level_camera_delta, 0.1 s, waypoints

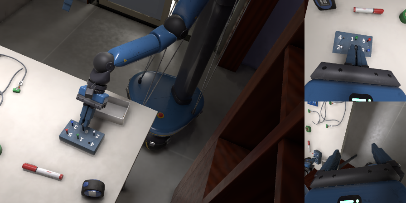R -253 682 1017, -32 87 -39, -17 35 92, 94. L -105 810 517, -23 79 -56, -92 1 39, 8. Camera 884, 13 78 62, 99 -17 0

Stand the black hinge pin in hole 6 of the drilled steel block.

R500500500 L501499502507500497498
